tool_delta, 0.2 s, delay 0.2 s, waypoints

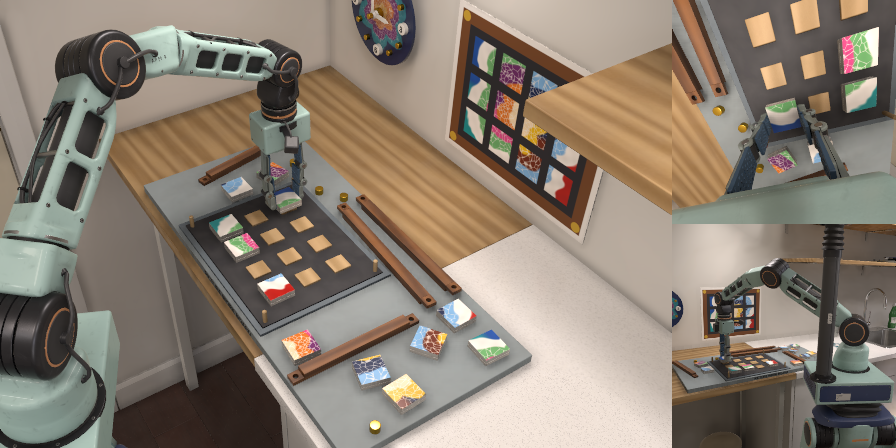R -101 936 1173, 0 100 0, -84 0 -54, 47. Base. Camera 1000, 0 65 76, 100 0 0

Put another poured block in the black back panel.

R500500501500500499493
